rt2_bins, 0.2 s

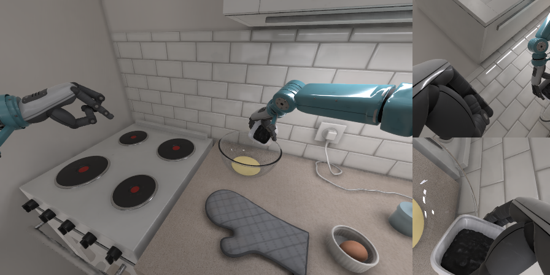R 716 -227 152, 23 -35 -91, 83 55 0, 89, tips 16 -6 124, 21 100 125, 4 96 125. L 517 240 311, 51 -58 -63, -33 54 -77, 0, tips 21 -44 80, 17 -48 125, 6 -43 75. Base. Head 0 31. Camera 162 0 466, 85 0 -52, 0 -100 0

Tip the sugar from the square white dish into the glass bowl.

0 130 130 126 113 120 137 60 128 128 128 128 128 128 128 128 128 128 128 128 128 128 128 255 128 128 128 128 128 128 128 128 128 128 128 128 128 128
